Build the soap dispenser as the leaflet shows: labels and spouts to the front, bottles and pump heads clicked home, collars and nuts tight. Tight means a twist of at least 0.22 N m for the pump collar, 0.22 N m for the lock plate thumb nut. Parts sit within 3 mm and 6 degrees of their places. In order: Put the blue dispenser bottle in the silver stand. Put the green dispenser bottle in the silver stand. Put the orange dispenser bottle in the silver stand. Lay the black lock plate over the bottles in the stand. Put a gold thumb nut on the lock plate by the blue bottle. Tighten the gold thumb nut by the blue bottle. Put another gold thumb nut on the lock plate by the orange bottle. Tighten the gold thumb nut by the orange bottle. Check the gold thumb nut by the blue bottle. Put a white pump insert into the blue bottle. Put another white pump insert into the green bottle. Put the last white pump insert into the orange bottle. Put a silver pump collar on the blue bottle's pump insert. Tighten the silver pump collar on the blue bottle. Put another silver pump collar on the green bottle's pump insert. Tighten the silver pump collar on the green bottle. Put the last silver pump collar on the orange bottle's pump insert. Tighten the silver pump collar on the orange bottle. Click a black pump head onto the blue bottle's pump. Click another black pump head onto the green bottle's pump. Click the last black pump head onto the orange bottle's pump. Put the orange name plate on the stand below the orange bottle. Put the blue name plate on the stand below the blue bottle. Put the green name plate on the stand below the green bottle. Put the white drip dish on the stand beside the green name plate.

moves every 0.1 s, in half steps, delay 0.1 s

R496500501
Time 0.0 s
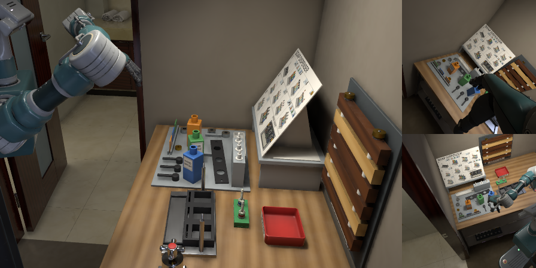C528 R437608538500600500596500528096t515488623i521606624m504606625r487607622l472604602e444561454

hold
Ri501500500r500489501l500498501
Ri502500500m501500500r500458494l502476507
Ri502500500m502500500r502437467l506446496
Rm502500500r503449447l507439468
Rr502476456l505461455
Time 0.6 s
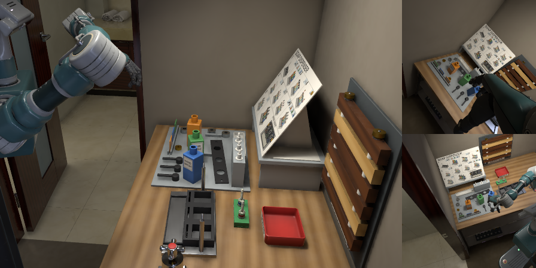C528 R437608538500600500596501528096t515488623i523605624m505606625r488563614l474577609e444561454

Rr501496479l501489465
Rl500501483
Rr500500498
R512506498500496500500r500501496l501500497
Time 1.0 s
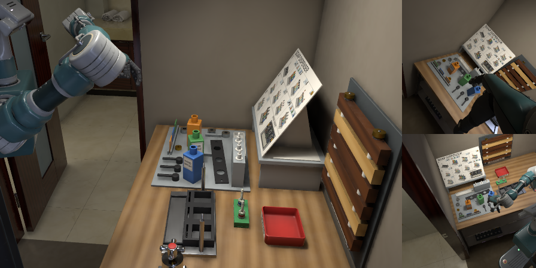C528 R437608538500600500596501528096t515488623i523606624m506606625r490539570l478539562e444561454

R534514489500490500500i501498501
R562528478500484500500t500506501i500491501m500494500
R585540470500478500500t500511501i500486501m500488500
R598548465500474500500t500511501i500488500m500488500
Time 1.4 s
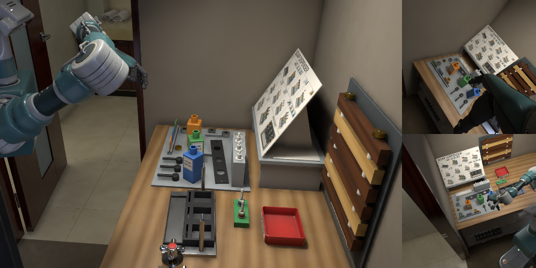C528 R444611536499600499594501534096t515489623i524602625m506605625r490540567l479539560e447567447

R600554464499474498500t500512500i500490500m500488500e512570425
R597558468499474498500t500513500i500489500m500488500
R595560468500474500500t500513500i500489500m500488500
R595564468502476499500t500513500i500489500m500488500
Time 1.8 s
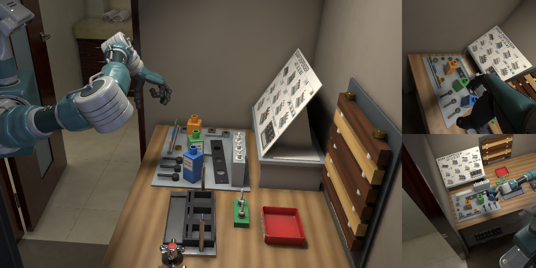C528 R466623528499600499585502552068t515505624i523586626m506589625r490540566l479539560e451583432

R592566467501476497500t500510500i500495500m500490500
R589568469499476498500t500503500i500495500m500495500
R585568470499478498500t500502500m500497500e498544477
R568560476501482497500t500503499i500497499m500498499
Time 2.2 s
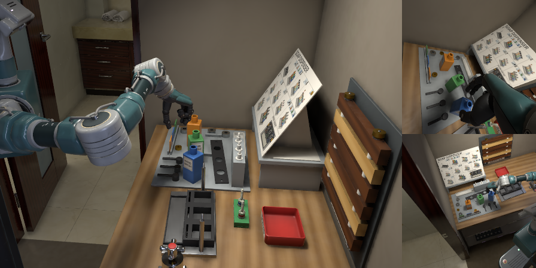C528 R489639520498600499573502568044t515517624i523576626m506576625r490540566l479539560e451599422

R545546483501488497500t501516497i499491498m500491498r500500497l500500498
R522530492500492500500t500502500i500498500m500498500r500500499l500500499
Rt501510498i500495499m500495499r500500498l500500498
R499500503t499493501i501505501m500504501r500500501l500500501
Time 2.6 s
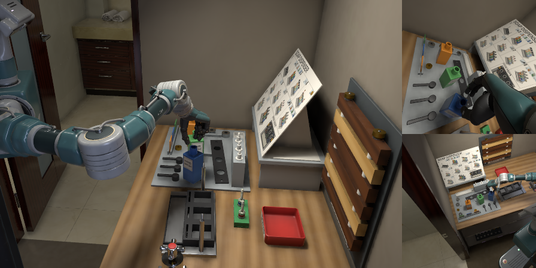C528 R498649516498600499567502574030t515525623i523570625m506571624r490540565l479539559e451603421

hold
hold
Rt500497501
R496498501
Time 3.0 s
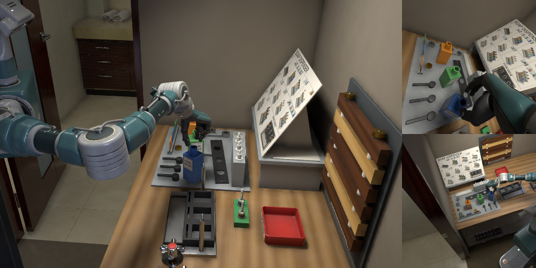C528 R498648516499600499567501575038t515521624i524574625m506574625r490540566l479539559e451603421

R494498502
R495498504
hold
R496498501
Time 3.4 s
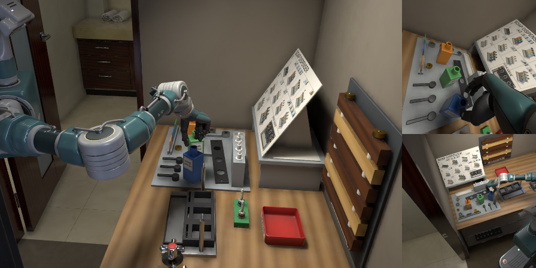C528 R498648517499600499567502574039t515520624i524574625m506574625r490540566l479539559e451603422

hold
R498502501
R500520500
R499536498499502498500t500504500i500497500m500497500
R499540498t500510500i500491500m500491500
R498532501t500512500i500488500m500488500
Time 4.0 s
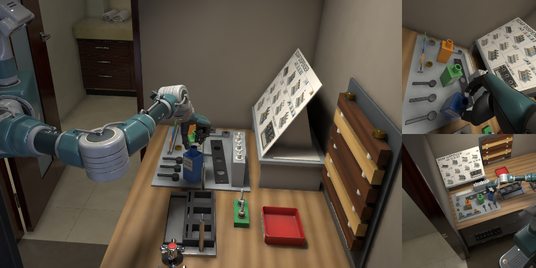C528 R498654516499600499567501574036t515521624i524572625m506572625r490540566l479539559e451606421

R496520501t501509498i499496499m500496499r500500499l500500499
Rt500501500i500498500m500499500r500500501l501500500
Rt501509497i499495498m500496498r500500499
R498500501t502521493i499487497m500488496r500501498l500501498
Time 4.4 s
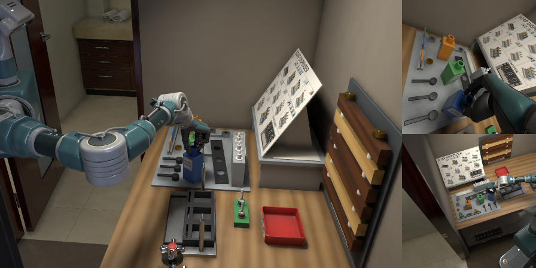C528 R498657516500600499567501574020t515530624i524565625m506565625r490540565l479539559e451607421

Rt504532487i498483494m499484493r500500497l500500497
Rr500500497
Ri497484494r500500497l501501498
Rt503530487r500500497l501501498
R498496501m501485494r500500497l501501498
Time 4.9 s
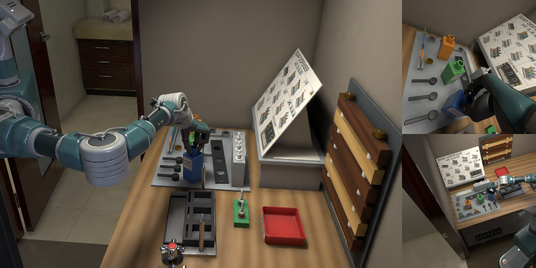C528 R498657516499600499567501574017t515532624i525563625m505563624r490540562l479539556e451607421

R498478501t503529488r500500497l500500498
R497456497
R495428487502504499500t503527489i497485495m500486494r500501497l500500498e489466487
R492404473502506499500t502525491i497486496m499488495
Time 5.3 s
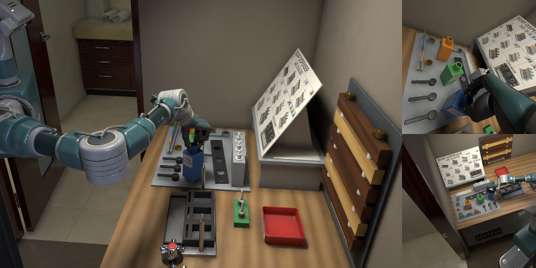C528 R498651515499600499568501574017t515531624i525563625m506564625r490540559l479540553e450603420

R490390461500510500500t502523491i497487496l500501498
R490386452498512501500t502521492i497488496m500489495r499501499
R491390448498512501500t502520493i498489496m500490496
R489402442500514500500t502519493r499502499
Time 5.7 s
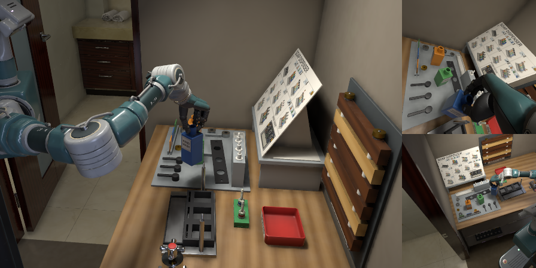C528 R497628506500600499573501568018t515531624i524564625m506564625r490541557l478541551e445595414

R486434435500516500500t502520493m500490496e469482463
R486468424500518500500t503521492i498488496m500489495e463496454
R486504407500522500500t503524491i497487496m500488495e451516439
R485530392498526501500t503526490i497486495m500487494e441532430
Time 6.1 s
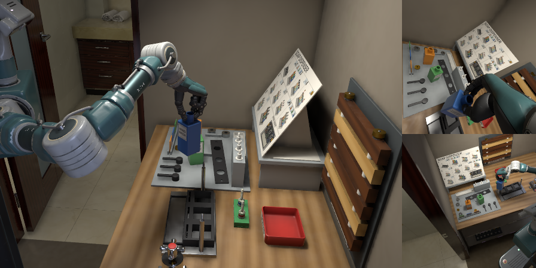C528 R495616493500600500580500560018t515531624i525563625m506564625r490543556l478541551e439593408

R483542387498528501500i497485495e432538427
R482548389500528500500t503527490
R482550391500526500500
R482554391498526501500t503526490i497486495
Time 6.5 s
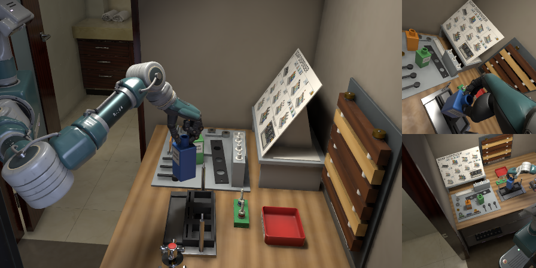C528 R492624469500600500591500542017t515531624i524563625m506564625r490543556l478541551e425601393

R484556395498526501500
R485554403500524500500t504524491i498488496m499488495
R487542426500518500500t504523492m499489496
R490528452498512501500t504522492
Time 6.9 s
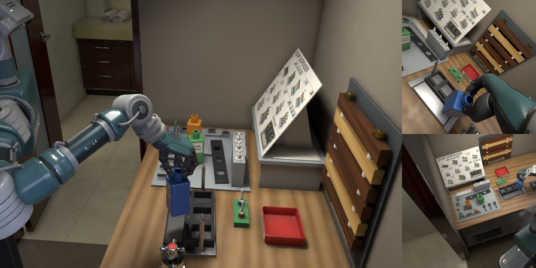C528 R489636446500600500597500524018t514531624i524563625m506564625r490543556l478541551e408610383

R496514478i498489496
hold
Rt503517494i498491497m501491496
Rt502514496i498492498m501493497
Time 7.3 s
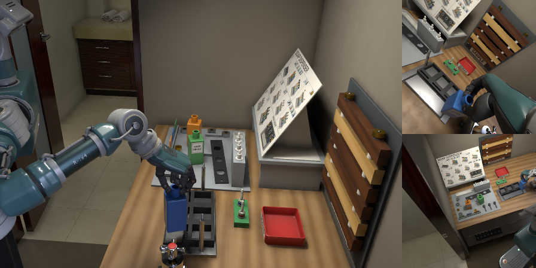C528 R488640439499600500598501519017t515531624i525563625m505563625r490543556l478541551e403611381

Rt502515496 B500501501
Rt502517495i498491497m500492497 B499504509
B496510524
B493518541
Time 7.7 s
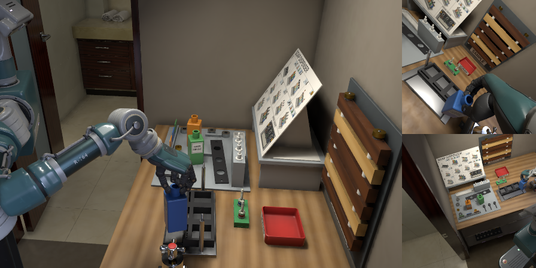C528 R488640440499600500598501520018t515530624i524563625m506564625r490543556l478541551e404611382

Rt503518494 B491524554
Rt503519494i498491497m499491496 B490528563
Rt503520493i498490497 B489530569
Rt503521493i498489497m500490496 B488531570
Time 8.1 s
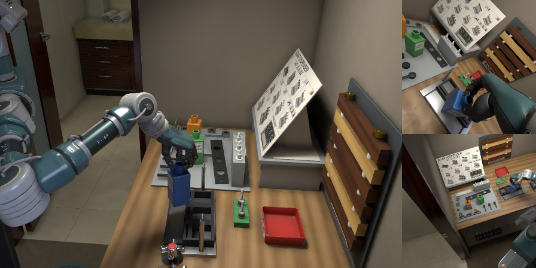C528 R489640470499600499594501535018t515530624i524563625m506564625r490543556l478541551e415611399

Rt504523492i498489496m500490496 B489529566
Ri497488496m500489496 B490526559
Rt504524491 B492521549
Rm500489495 B494515536
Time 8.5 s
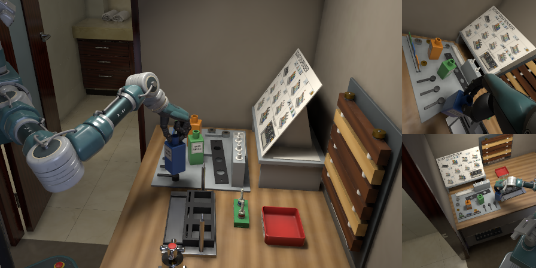C528 R483640509499600499585501553018t515531624i524563625m506563625r490543556l478541551e424611424

B497508520
hold
hold
hold
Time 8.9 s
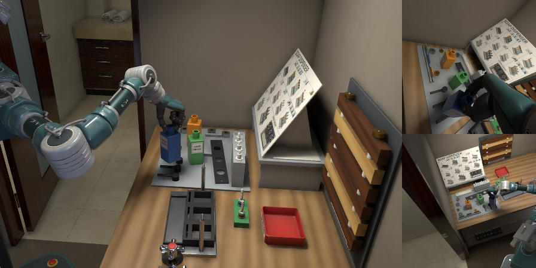C528 R479640522499600499581501559018t515531624i523563625m506563625r490543556l478541551e426612434

hold
R493496505
hold
hold
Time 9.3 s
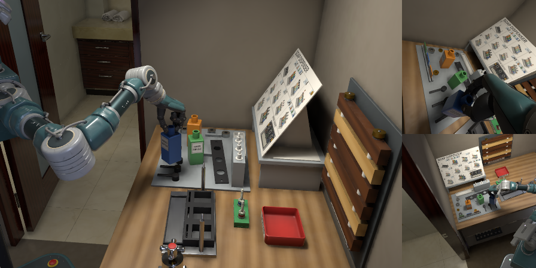C528 R479640521499600499581501558018t515531624i523563625m506563625r490543556l478541551e427611433

hold
R504488477499506498500
R512478453499512496500
R518468425500518496500t502524491
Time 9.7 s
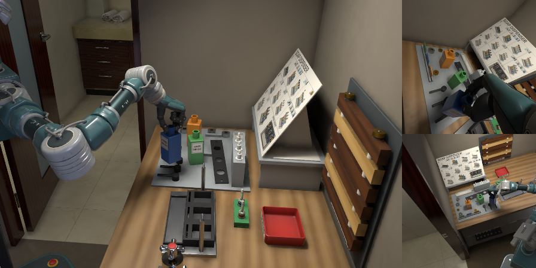C528 R481639518500600499583500556018t515531624i523563625m506563625r490543556l478541551e425612432

R524462405500524494500
R529460395498526494500
R531462394496526495500
R530466392495528493500
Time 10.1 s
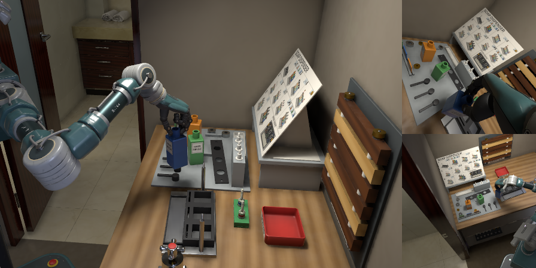C528 R486632501504600498590498543018t514531624i523563625m506564625r490543556l478541551e418614427

R530470392495528493500e472518483
R531472390495528493500e478518487
R533476389495528493500
R531480390495528493500
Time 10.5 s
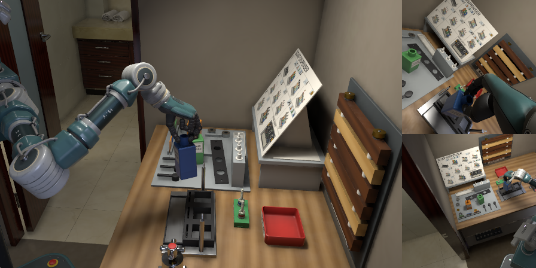C528 R494625474508600494598494521018t514531624i523563625m506564625r490543556l478541551e412618422

R530484392496528495500
R527490408496524495500
R520504428494520496500
R511526455497512497500e487514494
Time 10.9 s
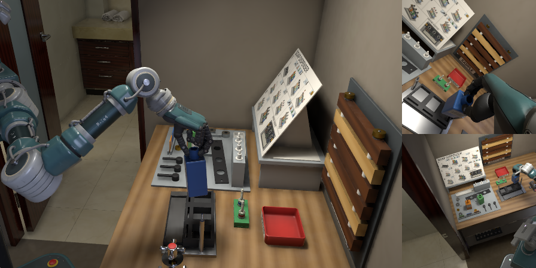C528 R501622452510599490600491503018t514531624i523563625m506564625r490543556l478541551e409618421

R504552477497506499500e479516491
R502578493
R498594501499502498500
R496582501
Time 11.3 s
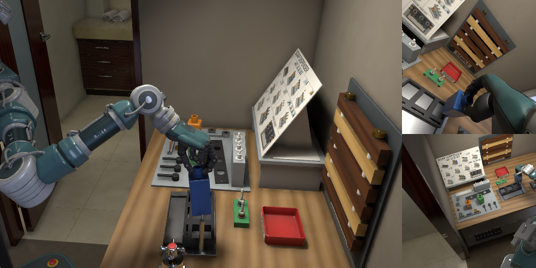C528 R503636447510599488599490498018t514531624i523563625m506564625r490543556l478541551e403621418

R496556501
R497526503
hold
hold
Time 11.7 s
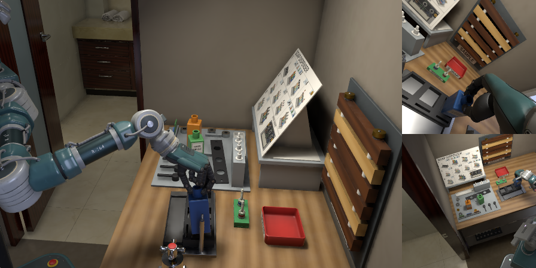C528 R502646447510599488599489498018t514531624i523563625m506564625r490543556l478541551e400621417

R498498501
hold
hold
R499498503
R501498502
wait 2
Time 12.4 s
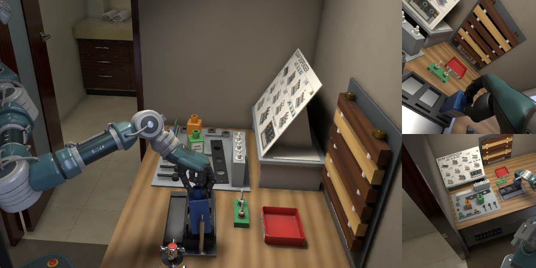C528 R503646447510599488599489498018t514531624i523563625m506564625r490543556l478541551e400621417

hold
R498500501501510497500
R500504500502518495500
R500510500502514495500t504523492i499488496m499488495
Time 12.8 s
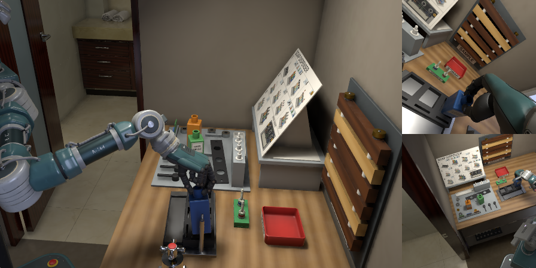C528 R503646447511599488599489495018t514531624i523563625m506564625r490543556l478541551e400621417

R498512501e501510502
R497508503500502500500e500506500
R496502506e500504500
R492498507e500502500
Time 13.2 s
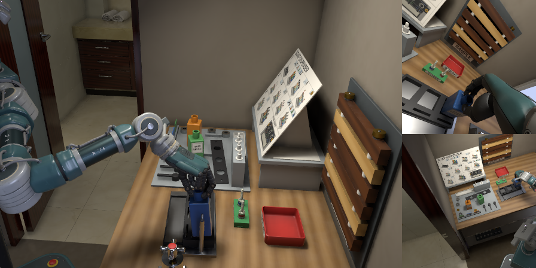C528 R503649447512599488598487488017t515531624i524563625m505563625r490543556l478541551e400622417

R492498507501500502500t503522492m500490495
R501504497507500506500
R512506487513498512500
R518510480516498513500
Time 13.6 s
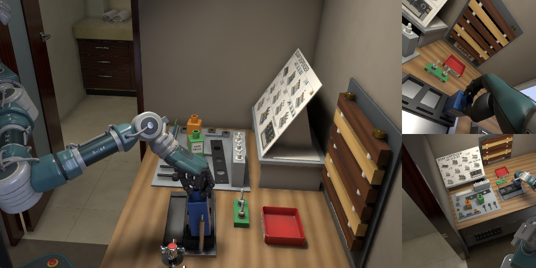C528 R503649447509599492599490488017t515531624i525563625m505563624r490543556l478541551e401622418

R518510480514500514500t503524492m500489496
R510504488
R501498497503500501500
Rt503520493i498489496m500490496
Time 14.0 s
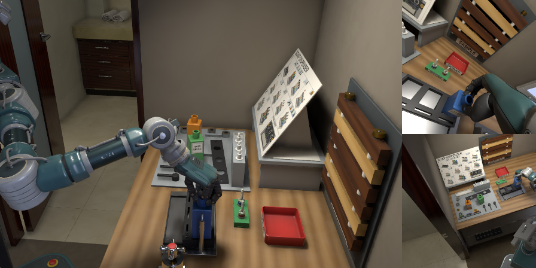C528 R506651444500600500599500488017t515531624i525563625m505564625r490543556l478541551e404621419

Rt502514495i498492497m500493497
R498502501t502512496i498493498
R498514501
R498524501t503517494i498491497m500492497
